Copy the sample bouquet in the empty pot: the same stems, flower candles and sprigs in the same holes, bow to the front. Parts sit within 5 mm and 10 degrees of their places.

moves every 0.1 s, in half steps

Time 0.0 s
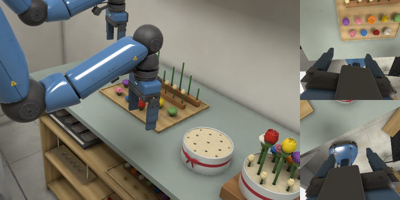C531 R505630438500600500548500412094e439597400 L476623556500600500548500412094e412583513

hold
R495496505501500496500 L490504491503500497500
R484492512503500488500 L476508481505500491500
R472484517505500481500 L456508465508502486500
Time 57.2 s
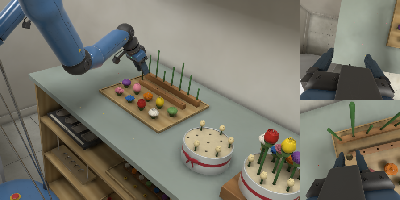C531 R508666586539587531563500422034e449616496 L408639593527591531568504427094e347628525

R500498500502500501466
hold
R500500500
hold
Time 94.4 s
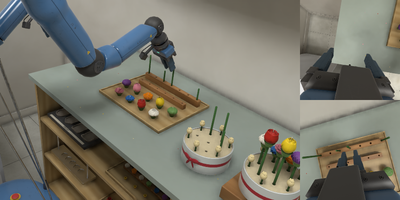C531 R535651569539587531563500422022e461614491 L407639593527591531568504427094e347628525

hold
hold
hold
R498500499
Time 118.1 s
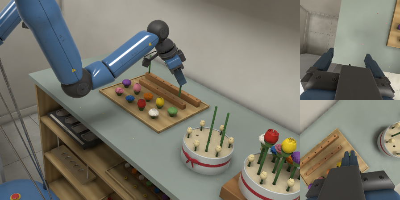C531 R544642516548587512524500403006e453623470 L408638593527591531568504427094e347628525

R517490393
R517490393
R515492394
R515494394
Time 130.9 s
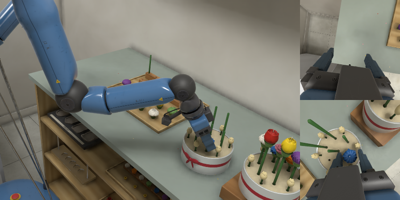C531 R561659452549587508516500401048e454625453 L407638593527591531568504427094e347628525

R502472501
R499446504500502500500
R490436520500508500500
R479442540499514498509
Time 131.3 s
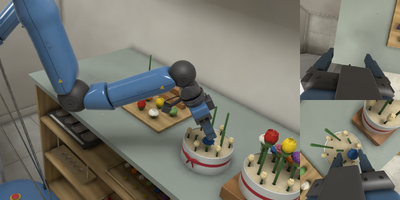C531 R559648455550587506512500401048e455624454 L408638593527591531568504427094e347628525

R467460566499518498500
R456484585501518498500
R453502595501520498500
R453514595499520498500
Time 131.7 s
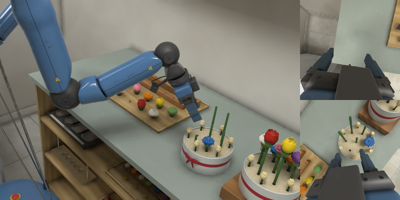C531 R550645473552586498497499400057e449626459 L407639593527591531568504427094e347628525

R454520593499520498500
R454522591501520498500
R454524591501518498500
R454526591501518498500
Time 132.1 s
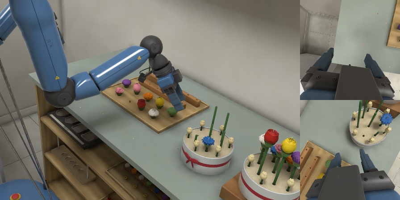C531 R541649491552585490484499401057e443627462 L408638593527591531568504427094e347628525

R452528592501520498500
R454526593501520498500
R454526591501520498500
R454526591501520498500
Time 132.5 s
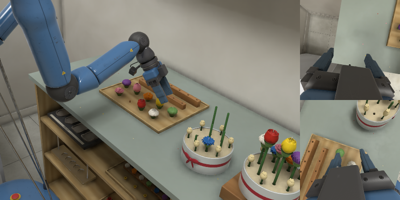C531 R529656514552583481466499406057e443626469 L407638593527591531568504427094e347628525

R454526591501518498500
R452526591500518500500
R452526592500520500500
R452526592501520498500
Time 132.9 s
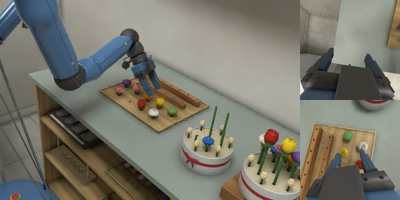C531 R518662534549582473453499412057e446623481 L407638593527591531568504427094e347628525

R453526589501518498500
R456524583501518498500
R464518569502514499500
R474512549502510501500
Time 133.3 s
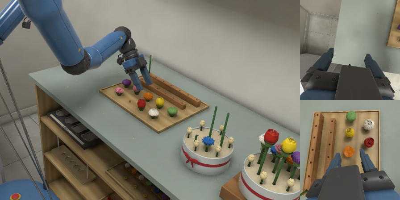C531 R509667550547582467442500418057e448616496 L407639593527591531568504427094e347628525

R487506523
hold
R500500500
hold
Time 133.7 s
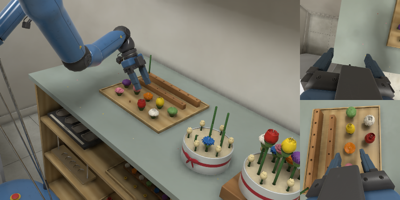C531 R508667552546582466441500419057e448614499 L407638593527591531568504427094e347628525

R501502498500500500500
R508514494
R515528490
R520536487
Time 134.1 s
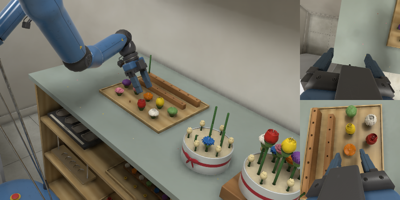C531 R510672551546582466441500419057e449614499 L407639593527591531568504427094e347628525

R523540485
R519536484
R513526489
R506514493
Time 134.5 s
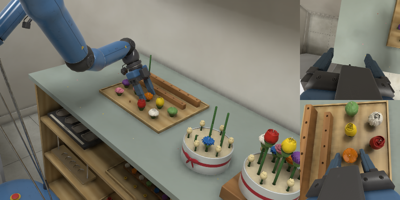C531 R514679548546582466441500419057e451614498 L408639593527591531568504427094e347628525

hold
hold
R500498500500500500479
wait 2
R500500500
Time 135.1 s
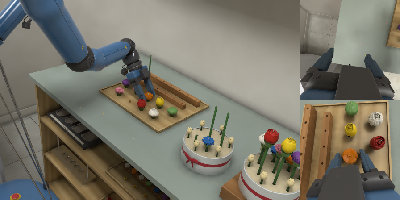C531 R514679548546582466441500419056e451614498 L408639593527591531568504427094e347628525

hold
hold
hold
hold
R500476500500500500490
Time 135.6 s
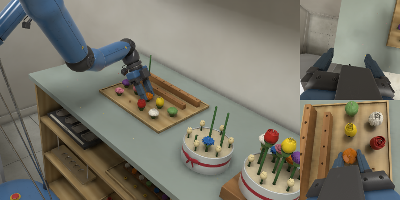C531 R514679548546582466441500419040e451614498 L407639593527591531568504427094e347628525

R502454494500500500490
R512444472500500500490
R523444446
R531452426
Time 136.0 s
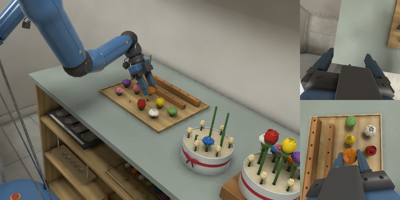C531 R516669544546582467441500419040e450617492 L407639593527591531568504427094e347628525

R536460414
R540466409
R540470409
R538474409
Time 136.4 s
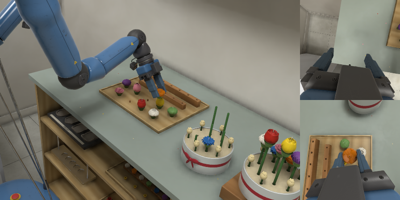C531 R525660523546582467441500419040e449622481 L408639593527591531568504427094e347628525

R538476409
R538478409
R538478409
R540478409
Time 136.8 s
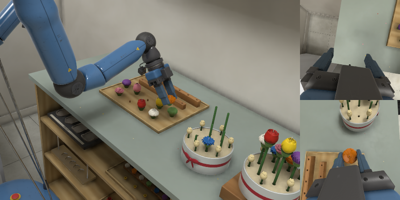C531 R534655503546582466441500419040e448625472 L407639593527591531568504427094e347628525

R538480409
R538480409
R538480409
R540482409
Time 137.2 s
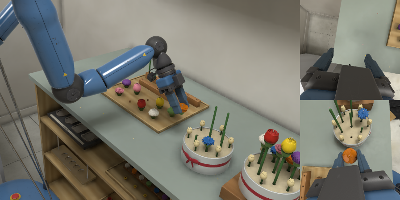C531 R542650483546582466441500419040e448625466 L407639593527591531568504427094e347628525

R540486409
R537492413
R532498420
R524510444
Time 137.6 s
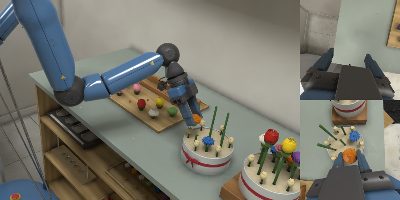C531 R551649464546582466441500419040e451625462 L408638593527591531568504427094e347628525

R512520470500500500500
R503516488
hold
R499500502
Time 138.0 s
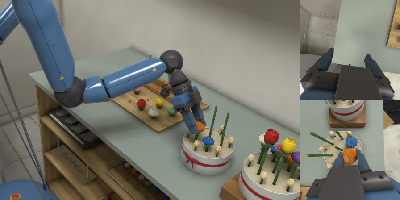C531 R553652460546582466441500419040e451625461 L408639593527591531568504427094e347628525

hold
R500500500
R500506500
R498512499
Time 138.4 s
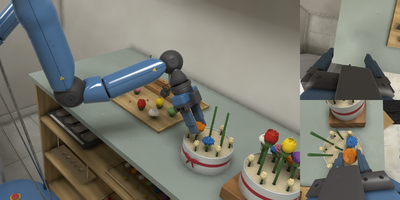C531 R553652460546582466441500419040e451625461 L408638593527591531568504427094e347628525

R498516499
R500516500
R500518500
R500520500
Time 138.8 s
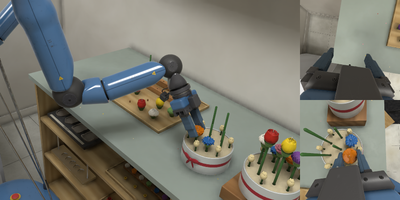C531 R552656460546582466441500419040e450626460 L407639593527591531568504427094e347628525

R500514500
hold
hold
R498502499500500500510
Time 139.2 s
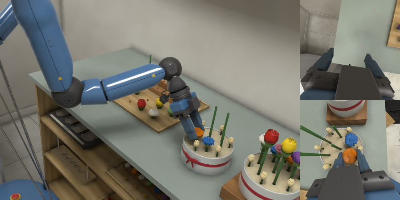C531 R552658460546582466441500419040e449626460 L407638593527591531568504427094e347628525

R500502500500500500508
hold
hold
R500500500
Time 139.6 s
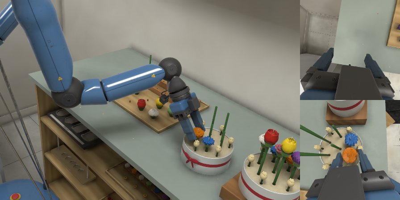C531 R552658460546582466441500419048e449626460 L408639593527591531568504427094e347628525

hold
hold
hold
R500474500
R499452504
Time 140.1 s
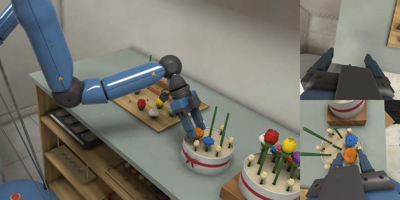C531 R552654460546582466441500419048e450626460 L408638593527591531568504427094e347628525

R495446519500494500500
R489452540499486502474
R481466569499478502500
R475480593499474502500
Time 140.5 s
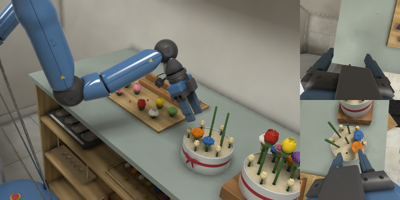C531 R549646471550582472452499412045e450625462 L408638593527591531568504427094e347628525

R471490604499472502500
R471496606501472502500
R469500606501472502500
R469502606501470502500
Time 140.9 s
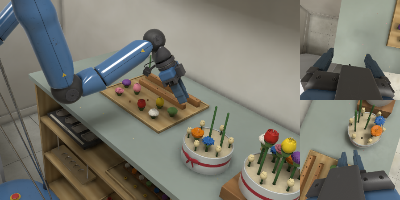C531 R542645495553583483472498404022e448626466 L407639593527591531568504427094e347628525

R471502606501470502500
R471504606501472502500
R469506606501472502500
R469506606501470502500
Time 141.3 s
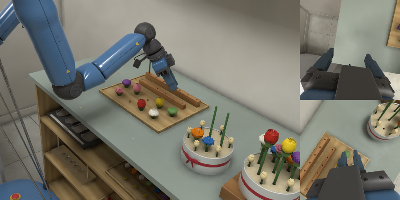C531 R535646518554584495493498400022e447625471 L407639593527591531568504427094e347628525

R469506606501470502500
R469506606499472504500
R469508604499472502500
R469506606501470502500
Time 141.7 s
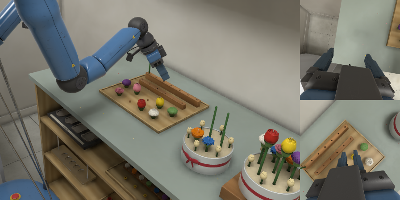C531 R528647541553585506515498401022e449623478 L408639593527591531568504427094e347628525

R467506605501470502500
R467506605501472502500
R467508603501472502500
R467506603501470502500
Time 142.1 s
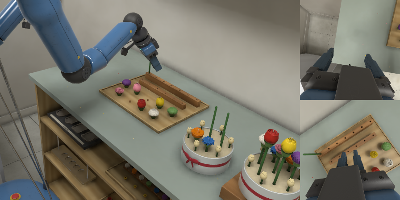C531 R521649564549586517536498407022e450619488 L407639593527591531568504427094e347628525

R467506605501470502500
R467506603501472502500
R468506601501472502500
R470506595501474502500
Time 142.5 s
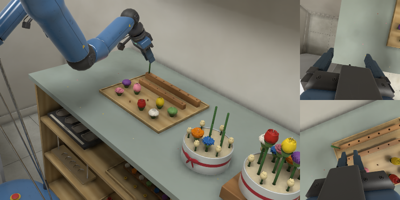C531 R513651587542586527555499417022e452613499 L407639593527591531568504427094e347628525

R477504577499478502500
R483502553499484502500
R491500526502492501500
R498500506
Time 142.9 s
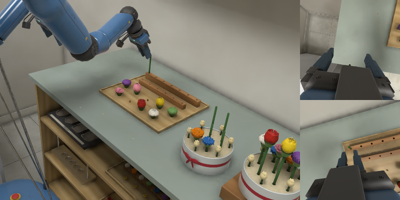C531 R510651597539587531563500422022e453608507 L407639593527591531568504427094e347628525

hold
hold
hold
R500500500
R507508506
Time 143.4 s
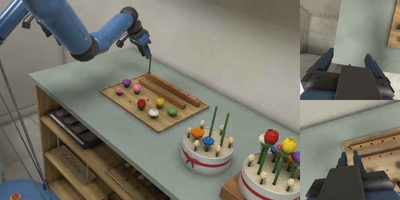C531 R510651597539587531563500422022e453608506 L407639593527591531568504427094e347628525

R520520516
R529526523
R529528523
R520520516
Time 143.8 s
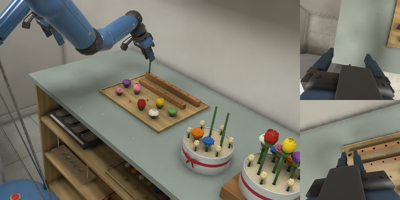C531 R516657601539587531563500422022e457603511 L408638593527591531568504427094e347628525

R509506507
hold
hold
R500500500500500500478
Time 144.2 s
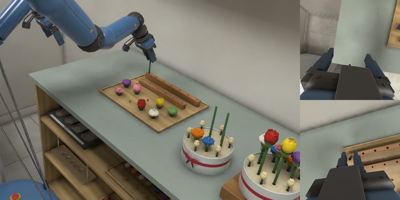C531 R517658602539587531563500422022e458602512 L407638593527591531568504427094e347628525

hold
hold
hold
hold
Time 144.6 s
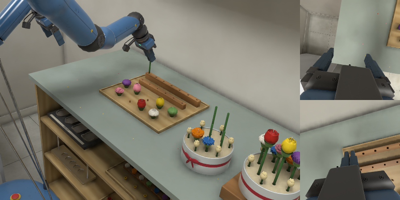C531 R517658602539587531563500422006e458602512 L408639593527591531568504427094e347628525

hold
hold
hold
R500474500
R501448498
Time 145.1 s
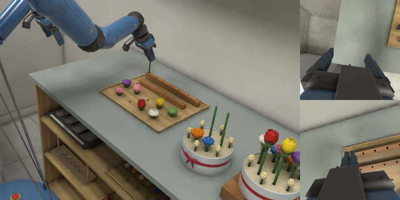C531 R517656602539587531563500422006e458602512 L408639593527591531568504427094e347628525

R504438487
R509442467
R519454439
R528466414
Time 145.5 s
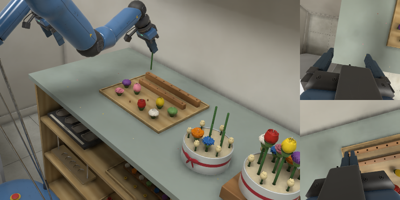C531 R519643595539586532563500422006e458606507 L407639593527591531568504427094e347628525

R531476401
R530482398
R530486398
R533488397
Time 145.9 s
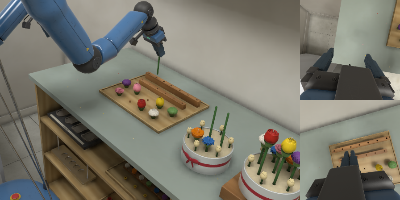C531 R526639573539586532563500422006e458614494 L408638593527591531568504427094e347628525

R533490397
R533492397
R533494397
R533494397
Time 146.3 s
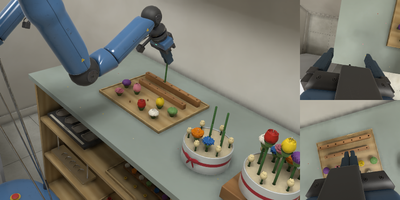C531 R533637551539586532563500422006e457619482 L407639593527591531568504427094e347628525

R533494397
R533494397
R531494396
R530494398
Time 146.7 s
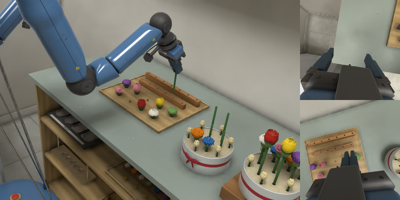C531 R540635528539586532563500422006e457622472 L407639593527591531568504427094e347628525

R532496399
R532496399
R530496398
R531498396
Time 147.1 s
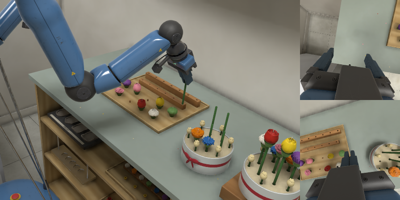C531 R547634505539586532563500422006e458623465 L407639593527591531568504427094e347628525

R533500397
R532502399
R531504403
R527510410
